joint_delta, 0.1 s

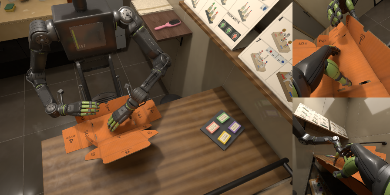R joints -8 27 -11 106 125 -51 -71, 361 -71 898, 11 91 -41, 48 31 82, 71, tips 16 2 124, 21 88 125, 4 89 125, -13 87 122, -28 88 110. L joints 49 29 -59 92 77 -65 -36, 460 36 833, 1 -3 -100, -13 99 -3, 96, tips 15 16 121, 21 -110 121, 4 -108 124, -13 -110 120, -28 -107 100. Torso joints 418. Base. Camera 963 -26 1734, -55 23 -81, 35 93 3

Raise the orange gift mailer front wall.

R573561442505452544647480t500517500i499492500m500496500r500497500l500497500 L494494489484491499496500t499497501i500501501m499495501r500501500l500498499 B500500500
